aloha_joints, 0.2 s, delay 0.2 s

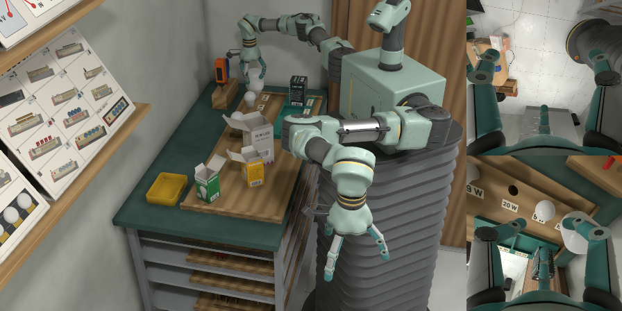R joints 90 105 -100 55 -114 99 -127, 136 -809 179, 0 1 -100, -69 -73 0, 66, tips 0 -41 146, 36 21 147, -36 20 147. L joints 98 -11 75 101 30 133 129, 424 439 356, 0 0 -100, 0 -100 0, 142, tips 0 82 147, 71 -41 147, -71 -41 147. Torso joints 493. Base. Camera 933 1184 1241, -27 -78 -57, -93 37 -6
[1.712, -0.196, 1.307, 1.756, 0.527, 2.313, 2.259, 1.00, 0.000, 0.082, 0.147, 0.071, -0.041, 0.147, -0.071, -0.041, 0.147, 1.569, 1.825, -1.740, 0.960, -1.993, 1.720, -2.213, 0.47, 0.000, -0.041, 0.146, 0.036, 0.021, 0.147, -0.036, 0.020, 0.147, 0.493, 0.000, 0.000, 0.000]

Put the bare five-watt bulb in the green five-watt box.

[1.712, -0.195, 1.307, 1.757, 0.527, 2.312, 2.258, 1.00, 0.000, 0.082, 0.147, 0.071, -0.041, 0.147, -0.071, -0.041, 0.147, 1.633, 1.769, -1.971, 0.890, -1.810, 1.544, -2.168, 0.42, 0.000, -0.039, 0.146, 0.033, 0.019, 0.146, -0.033, 0.019, 0.146, 0.493, 0.000, 0.000, 0.000]
